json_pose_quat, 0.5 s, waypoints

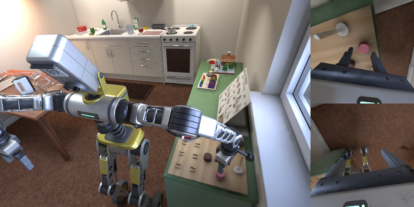R 373 -155 306, 0 0 -100, 0 -100 0, 110. L 21 614 93, 0 0 -100, 87 -48 0, 54. Base. Camera 545 537 831, -74 -33 -59, -34 93 -10
{"right": {"position": [0.373, -0.155, 0.306], "rotation": [0.000, -1.000, 0.000, 0.000], "gripper": 0.110}, "left": {"position": [0.021, 0.614, 0.093], "rotation": [0.001, -0.862, -0.508, 0.000], "gripper": 0.054}, "base": [0.000, 0.000, 0.000]}

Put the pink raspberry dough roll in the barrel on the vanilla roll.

{"left": {"position": [0.025, 0.605, 0.041]}}
